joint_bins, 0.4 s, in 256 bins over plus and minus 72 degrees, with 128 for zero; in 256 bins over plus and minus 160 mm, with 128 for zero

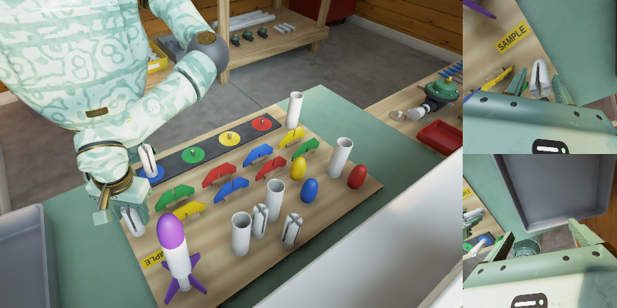R joints 115 51 -101 106 -114 108 -161, 478 -254 249, 0 0 -100, 0 -100 0, 110. L joints 88 10 -97 76 110 -95 60, 512 17 77, 0 0 -100, -60 -80 0, 51. Torso joints 306. Base. Camera 910 68 620, -63 30 -71, 43 90 1

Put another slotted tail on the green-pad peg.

128 128 128 128 128 128 128 255 128 128 128 128 128 128 128 0 128 128 128 128
